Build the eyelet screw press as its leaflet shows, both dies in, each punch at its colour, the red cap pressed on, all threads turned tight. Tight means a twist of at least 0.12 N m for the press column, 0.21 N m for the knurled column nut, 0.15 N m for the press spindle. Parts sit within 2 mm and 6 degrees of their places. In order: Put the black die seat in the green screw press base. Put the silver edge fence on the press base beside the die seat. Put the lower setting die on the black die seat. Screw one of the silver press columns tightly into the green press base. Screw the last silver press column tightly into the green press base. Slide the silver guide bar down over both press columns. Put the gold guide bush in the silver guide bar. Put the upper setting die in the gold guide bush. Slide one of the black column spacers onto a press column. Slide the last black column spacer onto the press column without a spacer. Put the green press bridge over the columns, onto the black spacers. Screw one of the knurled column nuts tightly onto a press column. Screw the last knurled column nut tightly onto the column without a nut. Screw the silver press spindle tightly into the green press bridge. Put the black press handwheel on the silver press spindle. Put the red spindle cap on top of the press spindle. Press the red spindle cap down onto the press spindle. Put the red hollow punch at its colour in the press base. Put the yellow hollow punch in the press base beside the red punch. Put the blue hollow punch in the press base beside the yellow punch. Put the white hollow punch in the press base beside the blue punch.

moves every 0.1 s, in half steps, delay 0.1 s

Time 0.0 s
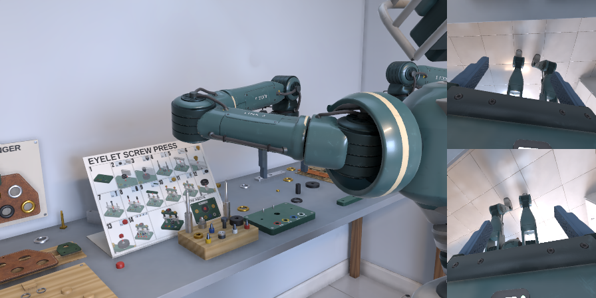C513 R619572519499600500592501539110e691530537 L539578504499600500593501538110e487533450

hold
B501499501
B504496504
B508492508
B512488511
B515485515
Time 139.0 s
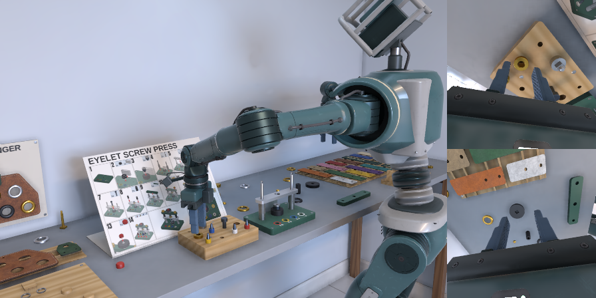C513 R611592662500600500562500421045e685543667 L481624523500600500538500593040e520543464

L500500500
hold
L500502500
L500514500499500503500e496496505
L500524500
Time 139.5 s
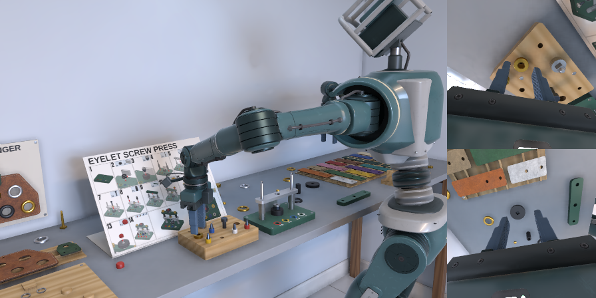C513 R611592662500600501562500421045e685543667 L481626523500600500538500593040e520542465

L498524501
L499522498
L500512500
L500504500
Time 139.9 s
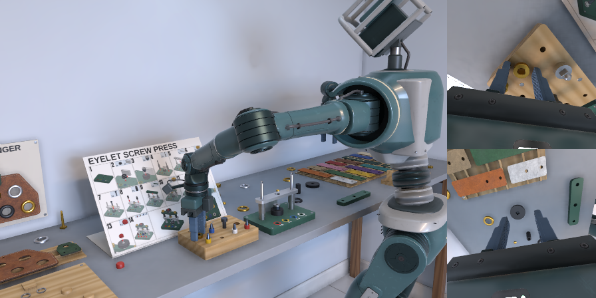C513 R611592662500600501562500421045e685543667 L480630523499600500538501593040e519543466

hold
hold
L500504500500500500461
hold
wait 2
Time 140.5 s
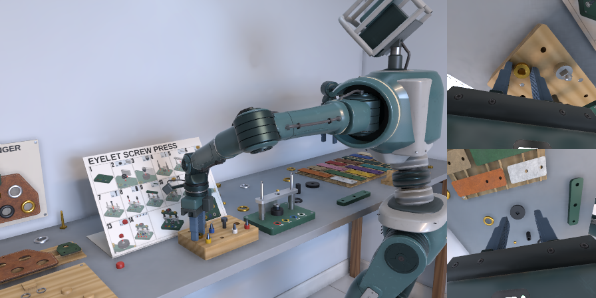C513 R611592662500600501562500421045e685543667 L480630523499600499538501593028e519543466

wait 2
L500498500
L500482500
L500460504
R500500500 L507440515500492500500
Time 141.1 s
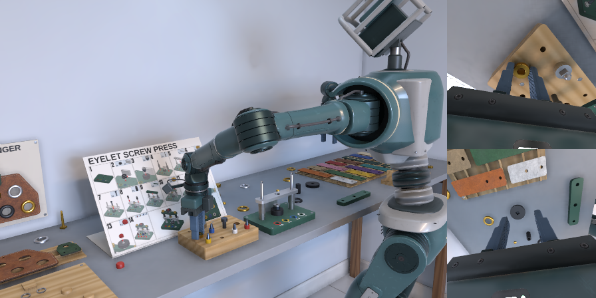C513 R610592662500600500562500421045e685543667 L480627523499600500538501593027e519542465

L512432530500484500500
L523446556499478498500
L532462579499474498500
L536476588500470500500e474484556
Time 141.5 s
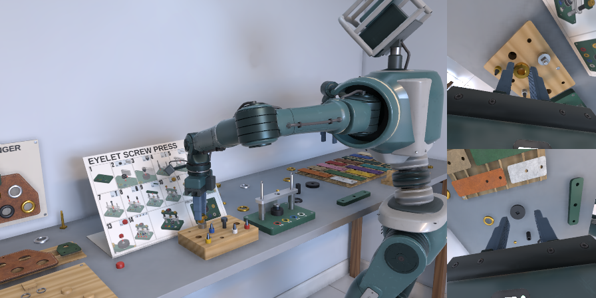C513 R610592662500600501562500421045e685543668 L484615532499600499525501597027e517539470

L538486592502468499500
L542490590502468499500
L545494587500466500500
L547494584500466500500
